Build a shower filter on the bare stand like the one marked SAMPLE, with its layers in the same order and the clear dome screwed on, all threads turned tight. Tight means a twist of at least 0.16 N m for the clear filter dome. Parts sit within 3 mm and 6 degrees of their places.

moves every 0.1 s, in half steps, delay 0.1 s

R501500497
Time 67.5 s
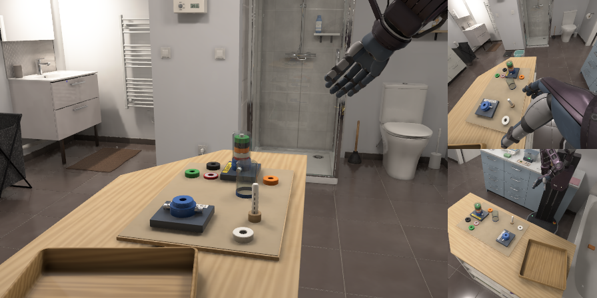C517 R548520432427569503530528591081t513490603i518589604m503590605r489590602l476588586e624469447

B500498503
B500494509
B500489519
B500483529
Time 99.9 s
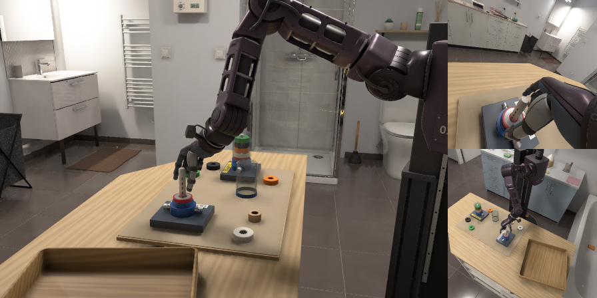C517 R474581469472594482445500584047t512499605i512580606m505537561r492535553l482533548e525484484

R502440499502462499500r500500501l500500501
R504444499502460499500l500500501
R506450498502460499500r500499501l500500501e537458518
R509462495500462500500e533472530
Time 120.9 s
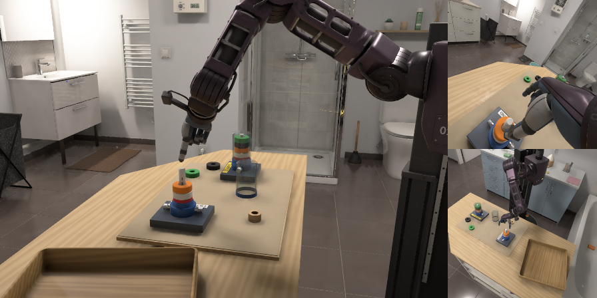C517 R476562478471596500504501600047t513499605i513580606m505537562r492534553l481534548e530477485

R518498604501516497500r500500502e521490550
R520512608499516498500
R520516608500514500500r500500502l501499501
R521516605502514499500r500500501
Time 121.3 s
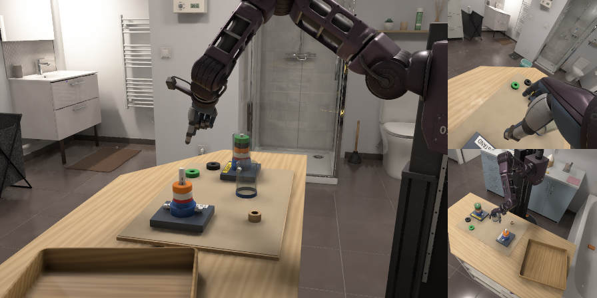C517 R479563498473596502514501599047t513499605i513580606m505537562r492534555l481534549e534476496

R521516605501514497500
R521516605501514497500
R519514606502514499500
R519514606502514499500
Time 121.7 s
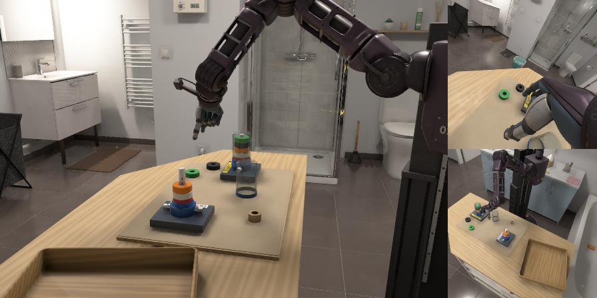C517 R483566520474597505523501597047t513499605i513580606m505537562r492534555l482533550e537477503

R518514604501514497500
R518516604501514497500
R518518604502514499500
R520522602502514499500
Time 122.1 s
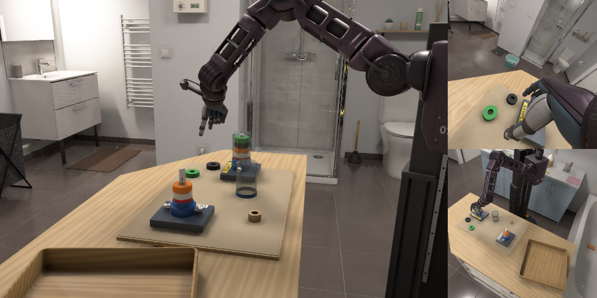C517 R487570542476597507532501595047t513499605i513580606m505537562r492534555l482533550e538481509

R519538594499516498500
R515556584499518498500
R510576560501518497500
R507586534501516497500
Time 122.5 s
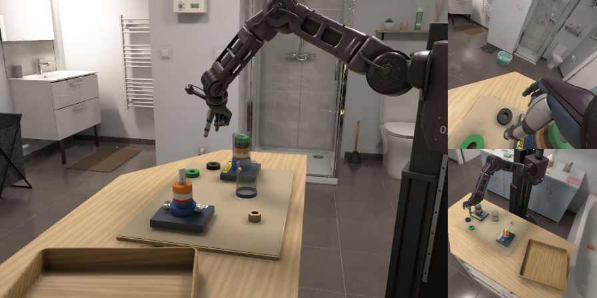C517 R490581563479597509545501590047t513499605i513580606m505537562r492534555l482533550e535493515

R504582511502512499500
R503574501502510499500
R501558497502508499500
R501544497500506500500
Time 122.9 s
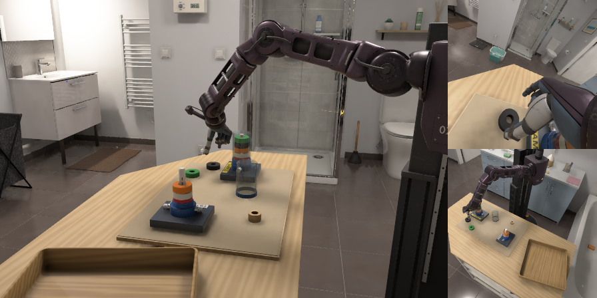C517 R491597564481597511551500586047t513499605i513580606m505537562r492534555l482533550e531508515

R501522497
R503508497
hold
hold
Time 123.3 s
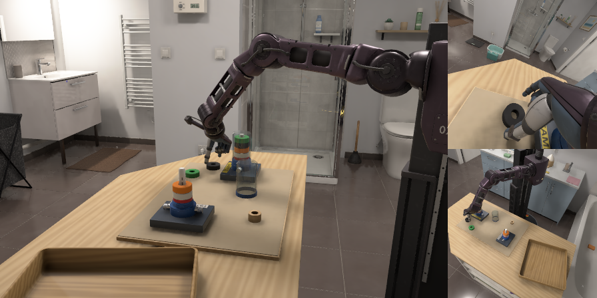C517 R491600565481597512552500585047t513499605i513580606m505537562r492534555l482533550e530510515

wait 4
R500496496
hold
R501498497
hold
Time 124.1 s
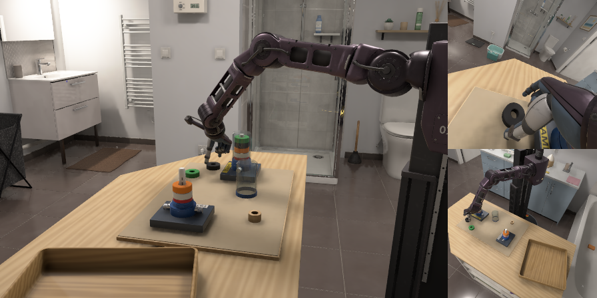C517 R491600564481597512552500585047t513499605i513580606m505537562r492534555l482533550e530510515

hold
R501504497t500505500i500495500
R503512497t500511500i500489500
R503520497t500511500i500489500
R501524497t500510500i500490500
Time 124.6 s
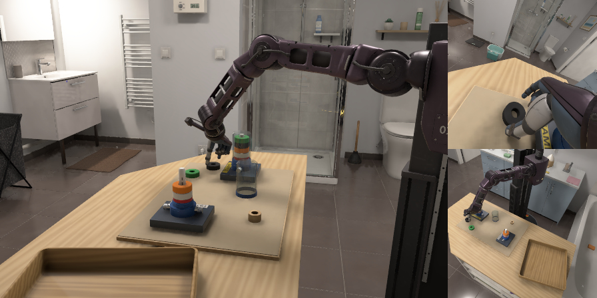C517 R491603564481597511552500585032t513509605i513569606m505537562r492534555l482533550e530512515

R501520497t500509500i500496500
R501514497i500495500
Rt500498500
Rt500502499i501490498m500500499r500500498l500500499
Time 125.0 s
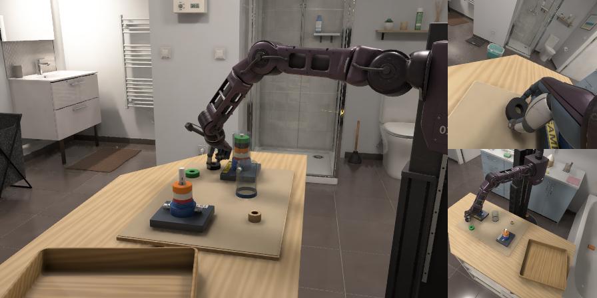C517 R491606564481597512552500585028t513511605i513566606m505537562r492534555l482533550e529515514

Rt500508499i501486498m500500497l500500498
Rt500512498r500500497l501500498
Rt501516498i501487498m500500497l501500498
Rt501517498m500500497r500500498l501500498
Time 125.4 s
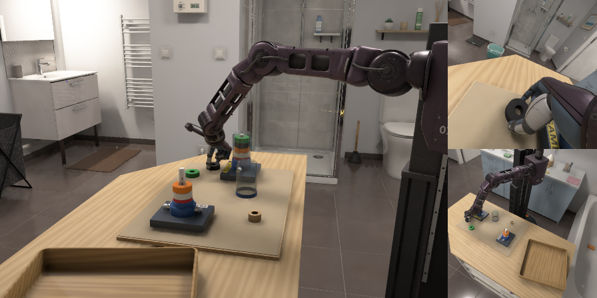C517 R491606564481597511552500585026t513511604i512563605m505537559r492534552l483533547e529515514

Rt501516498r500500498l500500498
Rt501515498m500500497r500500498l500500498
hold
R503488497502498499500m500500498r500500498l500500498
R503466497502494499500m500500498r500500498
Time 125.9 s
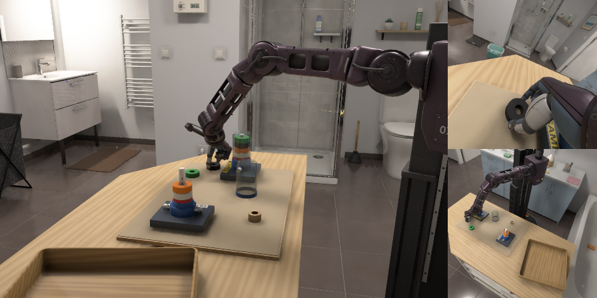C517 R491605564481597512552500586026t513512605i512563605m506537555r492533550l482533545e529515514

R501436497501492502500
R501414497499488503500
R502400495500484500500
R499392487500480500500i502486497m500501499r500501499l500501499
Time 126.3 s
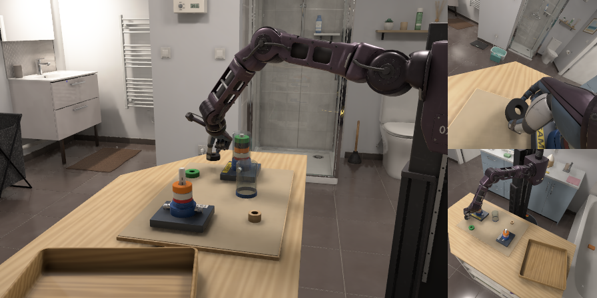C517 R491592564479597510546500589026t513512605i512563605m506537554r492533549l482533544e533499515

R497400469500480500500e537416497
R491412443501478502500
R488438419501478502500
R486462401500478500500r499501499l500501500
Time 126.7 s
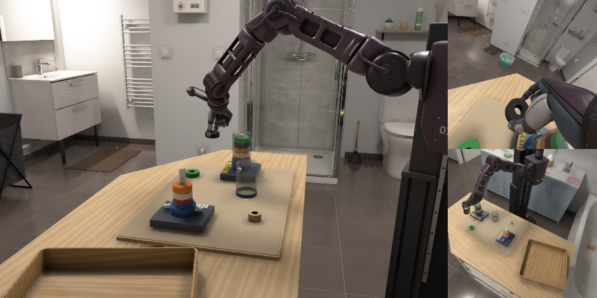C517 R489572554477597507530500595027t513512605i513563605m505538553r492534548l482534543e539483512

R482482391500480500500
R481492389500482500500
R483496389498482501500
R484496391498482501500
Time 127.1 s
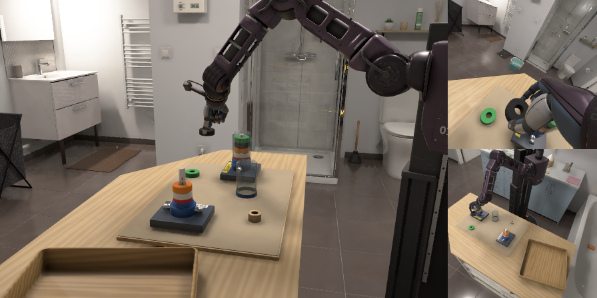C517 R486569535476597505518499598027t513512605i513563605m505538553r491535547l482535543e538477505

R482494391500482500500
R482494391500482500500
R484494391498482501500
R485496392499482503500
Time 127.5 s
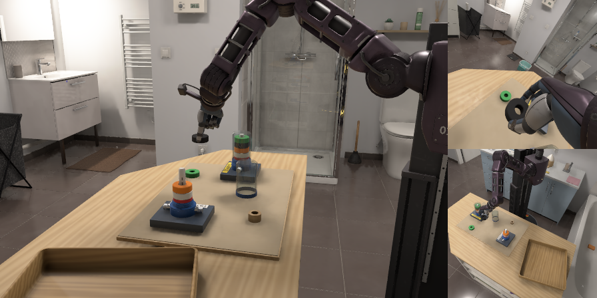C517 R481568509475597501504500600027t513512605i513563605m505538553r491535547l482535543e535477499

R484496391499482503500
R482494391500482500500
R484494395500482500500
R484496403498484501500
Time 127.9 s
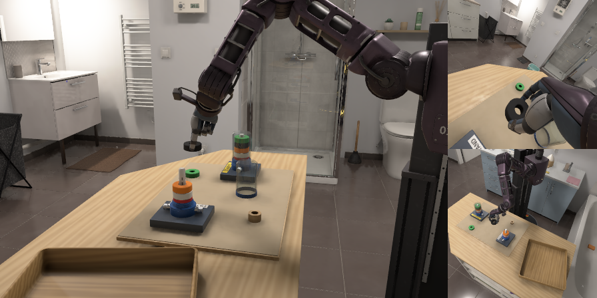C517 R478567490475597499493499600027t513512605i513563605m505538553r491535547l482535543e531479491

R486496413498486501500
R489496425498488501500
R494502445498490501500
R497514463498490501500
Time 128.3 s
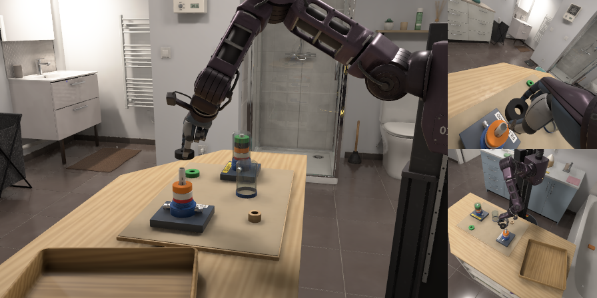C517 R475567472475597496483500599027t513512605i513563605m505538553r491535547l482535543e527481485

R498516479
R499510492500496500500
hold
hold
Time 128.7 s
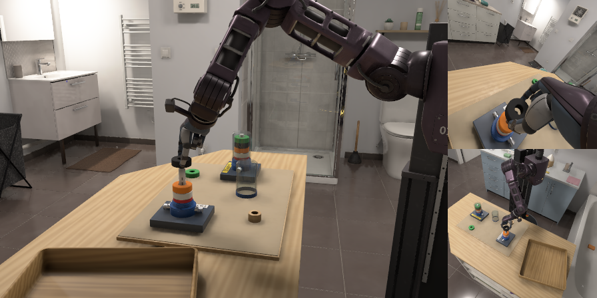C517 R474569469475597495479500598027t513512605i513563605m505538553r491535547l482535543e526482483

hold
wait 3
R503500501
hold
hold
